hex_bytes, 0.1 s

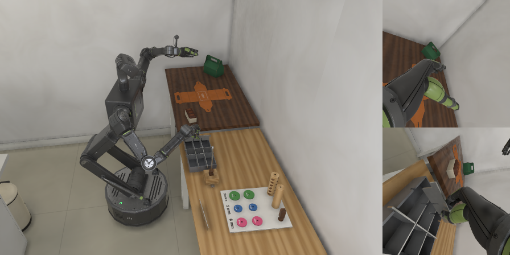R 51 1347 1589, 55 82 16, -19 -6 98, 0, tips 15 40 124, 23 53 125, 5 53 125, -10 39 58, -22 42 51. L 45 990 2127, 97 25 -7, -1 -24 -97, 96, tips 15 12 123, 21 -106 124, 4 -106 125, -13 -107 122, -28 -104 102. Base. Camera 1441, 0 62 78, 100 -1 0

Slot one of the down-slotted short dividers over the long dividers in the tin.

8277F78337F38087B3FF1800800800800800800800800800800800800800800800800800800800800800000800800800800800800800800800800800800800800800800800800
